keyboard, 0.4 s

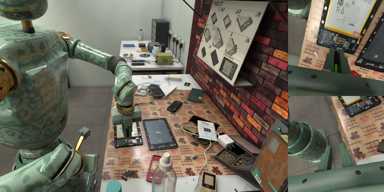R -184 491 426, 2 73 68, 100 1 -4, 20. L -62 497 570, 1 100 0, 97 -1 25, 10. Base. Camera 553, 1 48 88, 100 -1 0

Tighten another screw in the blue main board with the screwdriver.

L> r2 e8 x10
